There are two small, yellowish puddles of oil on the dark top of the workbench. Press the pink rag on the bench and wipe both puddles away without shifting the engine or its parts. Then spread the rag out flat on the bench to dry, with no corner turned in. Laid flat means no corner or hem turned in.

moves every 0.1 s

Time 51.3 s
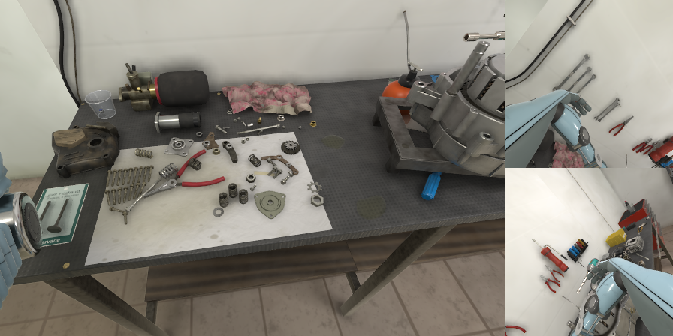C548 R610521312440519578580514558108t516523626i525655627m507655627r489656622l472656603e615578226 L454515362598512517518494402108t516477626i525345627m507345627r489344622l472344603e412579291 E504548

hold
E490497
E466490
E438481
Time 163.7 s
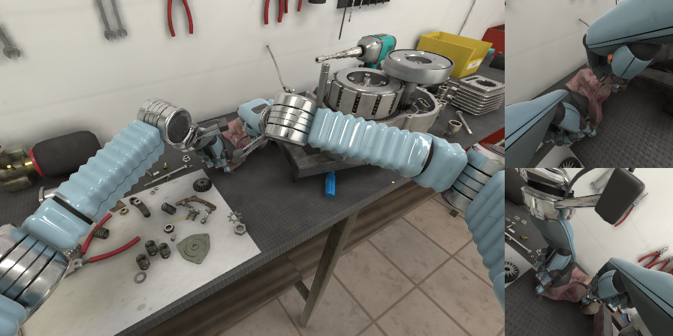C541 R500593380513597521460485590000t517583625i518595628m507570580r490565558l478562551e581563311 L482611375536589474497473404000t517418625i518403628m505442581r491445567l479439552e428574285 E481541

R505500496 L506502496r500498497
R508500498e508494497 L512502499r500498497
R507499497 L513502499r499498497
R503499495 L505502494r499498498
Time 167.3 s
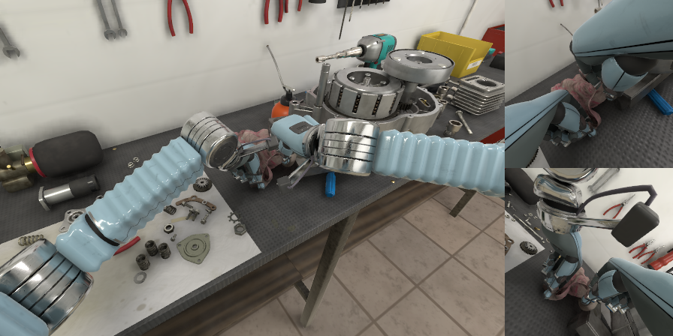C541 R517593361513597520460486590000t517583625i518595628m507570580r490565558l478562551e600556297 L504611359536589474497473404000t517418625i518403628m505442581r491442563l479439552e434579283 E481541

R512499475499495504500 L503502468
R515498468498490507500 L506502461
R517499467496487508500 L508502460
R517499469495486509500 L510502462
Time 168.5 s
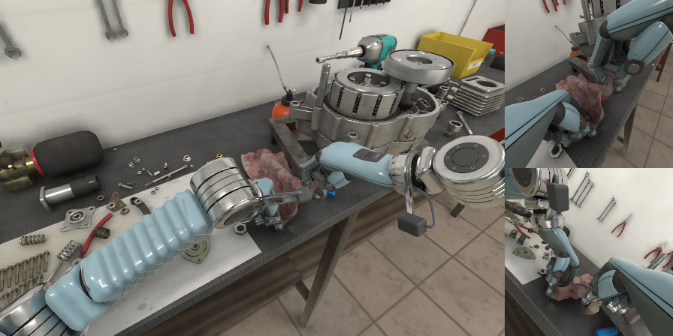C541 R530593337487599508433485573000t517583625i518594628m507570580r490565558l478562551e608507271 L512611331536589473497473404000t517418625i518403628m505442581r491442563l479439552e431590274 E481541

R499500492499498501500 L496502488e492502495
R497499490499498501500 L490502485
R497498492499498501500 L491502487
R502499496499498502500 L502502494
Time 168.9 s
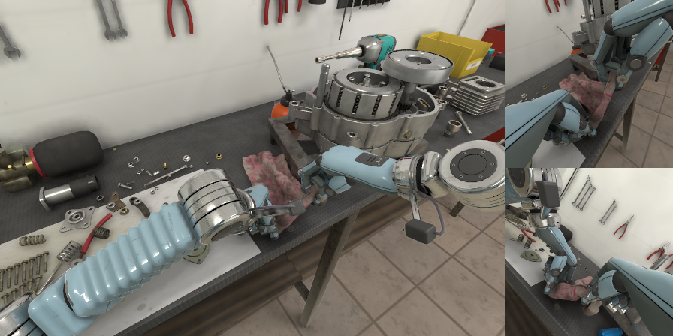C541 R529592333485599506431485571000t517583625i518594628m507570580r490565558l478562551e609507269 L509611326537589474496473404000t517418625i518403628m505442581r491442563l479439552e428591272 E481541

R507499499499497502500 L512502501
R510499500499497501500 L519502503
R510501499499498501500 L517502502
R504502496499498501500 L505502495
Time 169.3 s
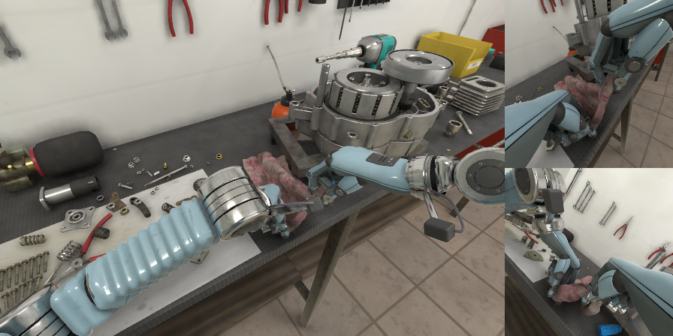C541 R532593332482598504429484569000t517583625i518594628m507570580r490565558l478562551e612510265 L515611327536589473496473404000t517418625i518404628m505442581r491442563l479439552e433591274 E481541

R499500493499498501500e505508492 L494502488
R498499492499498500500e506511490 L490502486
R496499492499498500500e508516490 L490502487
R501500496499498501500e508521485 L499502494
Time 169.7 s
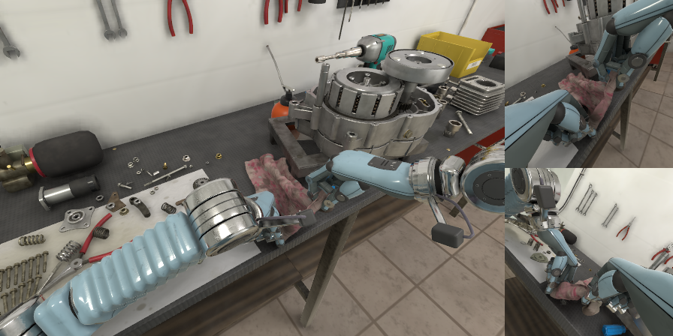C541 R532593329482598502428485567000t517583625i518594628m507570580r490565558l478562551e615515261 L511611322537589474496473404000t517418625i518404628m505442581r491442563l479439552e429593271 E481541

R508500500499498501500e508523484 L513502502e509496507
R511500501498497501500e506520485 L525502508e514487517
R514500504499497501500e504516487 L530502512e519485520
R510499502499498502500e502509492 L521502507e515492511
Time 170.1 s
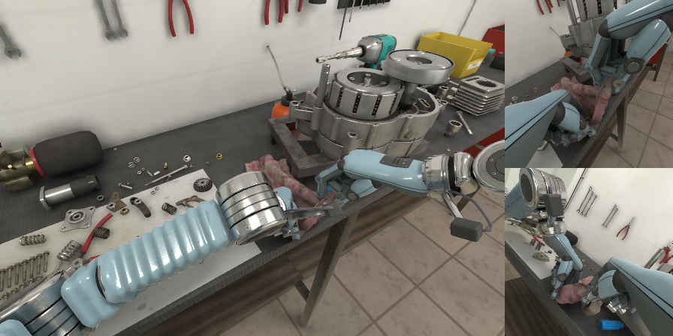C541 R537593330480598500426485565000t517583625i518594628m507570580r490565558l478562551e617524254 L521611326536589473497472404000t517418625i518404628m505442581r491442563l479439552e435588277 E481541

R500500495499498502500e500500497 L500502493e497502498
R492500490 L483502483
R489499488499498500500 L476502479
R494499491499498500500 L485502485
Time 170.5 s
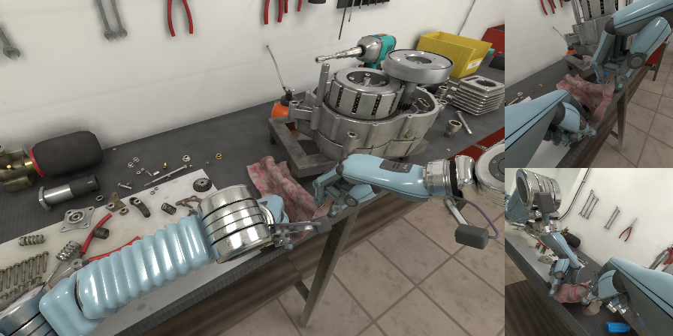C541 R534592326478598498424485563000t517583625i518594628m507570580r490565558l478562551e617523254 L515611319537589474496473404000t517418625i518404628m505442581r491442563l479439552e430590274 E481541

R505500498499498501500 L507502499
R513500503499498501500 L523502509
R516500505499498501500e501504495 L530502512
R511500502e500499497 L522502506
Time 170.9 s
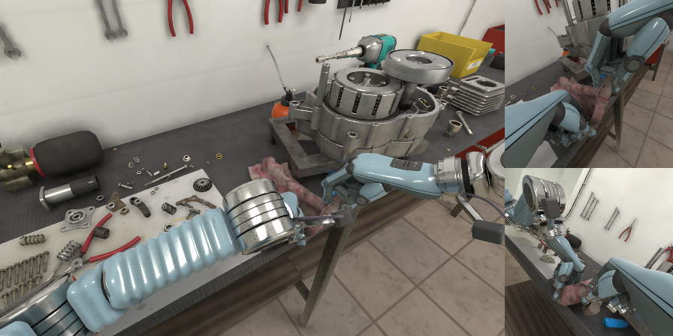C541 R539593327477597496423484561000t517583625i518594628m507570580r490565558l478562551e618526251 L523611322536589473496472404000t517418625i518404628m505442581r491442563l479439552e436589277 E481541

R501500496e500497497 L502502495
R494500490e499495497 L486501486e484501495
R491499488 L481500483e476496497
R495500492 L489500488e483493501
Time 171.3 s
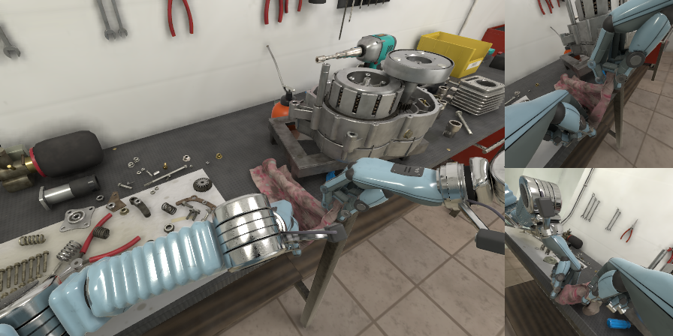C541 R537592323477597496422484561000t517583625i518594628m507570580r490565558l478562551e618524250 L518612317536589473497473404000t517418625i518404628m505442581r491442563l479439552e432589276 E481541

R504500498 L506500499e502494505
R510500501 L518500506e516496508
R512500502 L522499508
R508500499 L514499503
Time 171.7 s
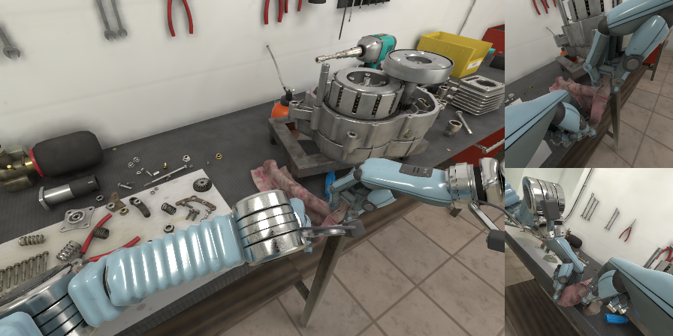C541 R541593323477597496423484561000t517583625i518594628m507570580r490565558l478562551e618525247 L525612319536589473496472404000t517418625i518404628m505442581r491442563l479439552e436586279 E481541

R500499493e499496496 L497499492
R495499492e499494498 L488499487
R496500495e499497500 L492500492
R499500499
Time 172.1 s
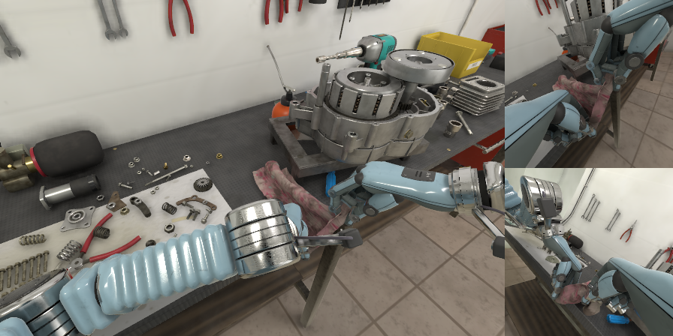C541 R540592321477597496422484561000t517583625i518594628m507570580r490565558l478562551e618523246 L523611315536589473496473404000t517418625i518404628m505442581r491442563l479439552e435588278 E481541

hold
hold
L499499499
R500497501 L499496500501501500500
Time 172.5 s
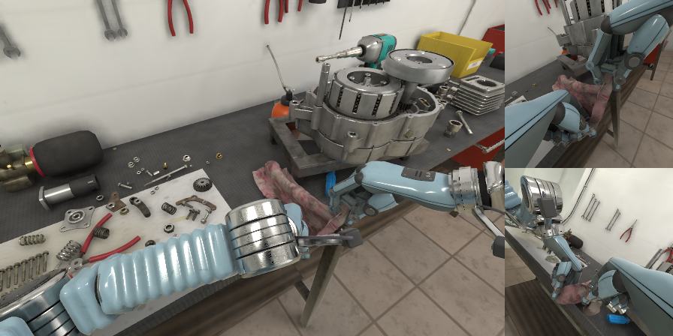C541 R540592321477597496422484561000t517583625i518594628m507570580r490565558l478562551e617523245 L523611315536589473496473404000t517418625i518404628m505442581r491442563l479439552e435587278 E481541

R500493502500501500500 L499492501503503500500
R499488503501502500500 L498486501506505499500
R499483505502503500500 L497481501509506499500
R499478509502504500500 L495475503511507498500
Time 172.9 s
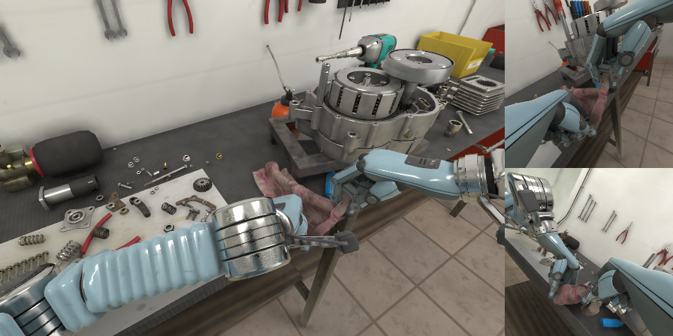C541 R540586323477597499425483564000t517583625i518594628m507570580r490565558l478562551e617521244 L522604316535591480488483402000t517418625i518404628m505442581r491442563l479439552e432585278 E481541

R498475513502505500500 L493471506512509498500
R495474516503505500500 L490469509513509497500e477486499
R493474517503506500500 L489469511513508496500e475487497
R494476517503507500500 L489472510511506496500e478490495
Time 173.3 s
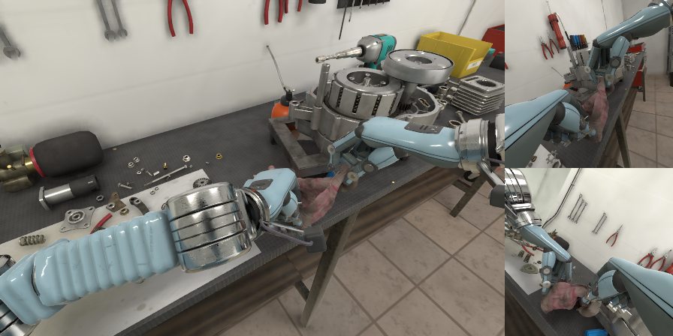C541 R538575331478597504431481570000t517583625i518594628m507570580r490565558l478562551e615515246 L518591321538592493475503403000t517418625i517403628m505442581r491442563l479439552e422580278 E481541

R494480515503506500500 L489476509510505496500
R495485511502504500500 L492482507508504497500
R497491507502502500500 L495489505505502498500
R499495503 L498495502502501499500
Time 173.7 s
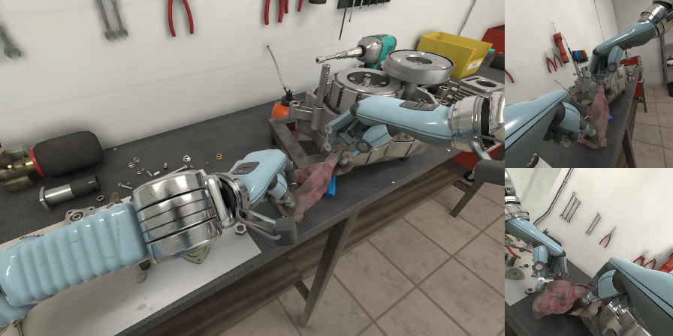C541 R536569335478597508434479573000t517583625i518594628m507570580r490565558l478562551e614509249 L515584325541591501471514405000t517418625i517403628m505442581r491442563l479439552e416578276 E481541

hold
R500500500500501500500
R499500500
hold
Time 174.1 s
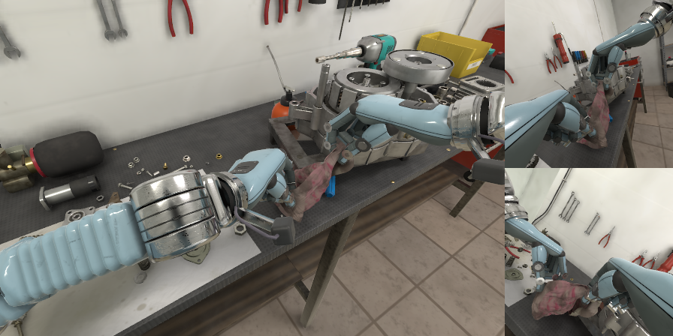C541 R536569336478597508435479573000t517583625i518594628m507570580r490565558l478562551e613508249 L515584325541591501471514405000t517418625i517403628m505442581r491442563l479439552e415578276 E481541

hold
hold
hold
hold
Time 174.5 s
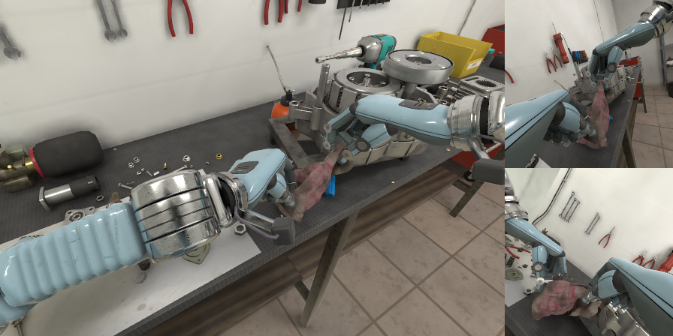C541 R536569336478597508435479573000t517583625i518594628m507570580r490565558l478562551e613508249 L515584325541591501471514405000t517418625i517403628m505442581r491442563l479439552e415578276 E481541

Re498496500
Re496492501
Re496491501
Re496491501
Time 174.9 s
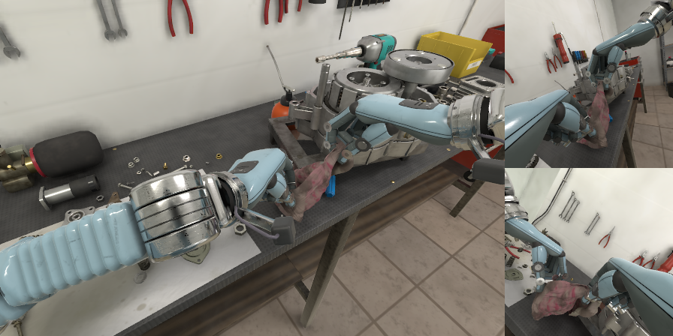C541 R536569336478597508435479573000t517583625i518594628m507570580r490565558l478562551e612505249 L515584324541591501471514405000t517418625i517403628m505442581r491442563l479439552e415578276 E481541

Re495491501
hold
Re496493501
hold
